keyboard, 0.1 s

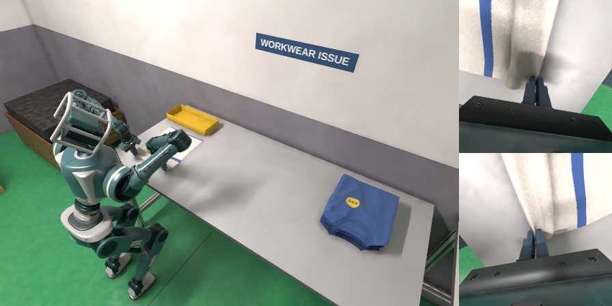R -384 1099 1124, 12 98 13, 58 -18 80, 5. L -597 1101 1258, 10 99 13, -57 17 -81, 4. Base. Camera 1923, 0 66 75, 100 0 0

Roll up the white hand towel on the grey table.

R> a2 r1 s3 k1 j1 L> a3 r1 s3 x2
